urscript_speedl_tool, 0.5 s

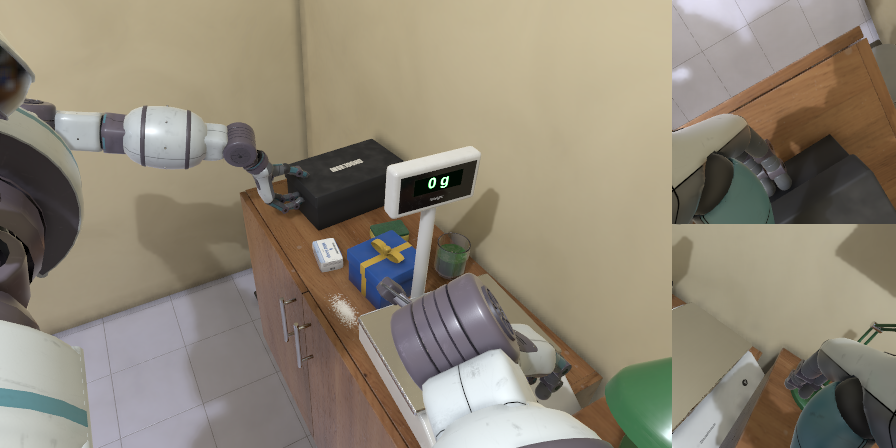R 189 543 328, 0 100 0, 89 0 45, 119, tips 21 -14 152, 30 130 154, 6 130 155. L -117 743 1126, 79 38 49, 32 -93 20, 51, tips 22 -22 153, 30 -91 155, 6 -96 155. Camera 1644, -1 62 79, 100 1 0

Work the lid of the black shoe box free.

speedl(in_tool([0.000, 0.000, 0.000, 0.00, 0.00, 0.00]), a=5) # right
rq_move(0) # right
set_thumb([0.000, 0.000, 0.000]) # right
set_index([0.000, 0.000, 0.000]) # right
set_middle([0.000, 0.000, 0.000]) # right
speedl(in_tool([0.000, 0.000, -0.004, 0.00, 0.00, 0.00]), a=5) # left
rq_move(183) # left
set_thumb([0.000, -0.010, 0.000]) # left
set_index([0.000, 0.017, 0.000]) # left
set_middle([0.000, 0.013, 0.000]) # left
